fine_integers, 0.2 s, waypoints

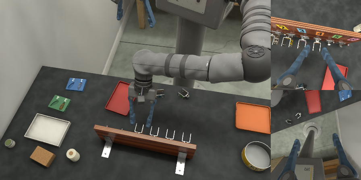R 327 -94 1162, 0 0 -100, 21 -98 0, 124. L 595 96 937, 46 18 -87, 37 -93 1, 46. Camera 857 361 1762, -38 -38 -85, -58 81 -10
32702,-9430,116153,-31214,-3351,18,12400,59506,9636,93672,-28972,-5614,-7727,4569

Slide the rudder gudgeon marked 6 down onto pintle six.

32693,-9421,116157,-31220,-3353,8,12400,57118,13006,95371,-28894,-5567,-7724,4569
